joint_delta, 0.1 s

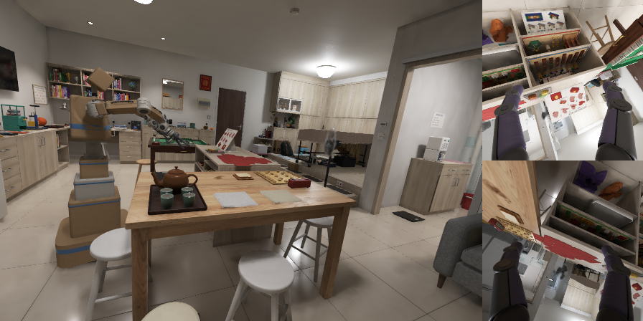R joints 107 26 -124 82 -52 -31 48, 636 -325 127, 71 -25 -66, 4 95 -32, 126, tips 0 -74 146, 0 74 147. L joints 102 18 -119 75 -50 -33 43, 658 255 128, 76 18 -62, 4 94 33, 126, tips 0 75 146, 0 -74 147. Torso joints 456. Base. Camera 23 -1964 386, 58 79 -19, 81 -58 9

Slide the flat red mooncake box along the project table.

R500500500499501501499500t500500500i500500500 L500500500499500501499500 B517497496
